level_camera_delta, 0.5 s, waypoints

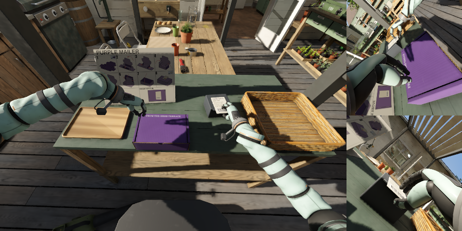R 253 494 424, -5 75 66, -7 -67 74, 24, tips 12 21 104, 18 58 105, 4 58 106. L -144 433 356, 5 100 1, -97 5 -25, 0, tips 13 -37 105, 18 -54 106, 3 -42 105. Base. Head 0 45. Camera 578, 0 78 63, 100 0 0

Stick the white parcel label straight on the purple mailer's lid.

R499505504499499500499t500499500i500500500m500499499 L500500500500500500501t500500500i500512499m500501500 B500500500 E501500
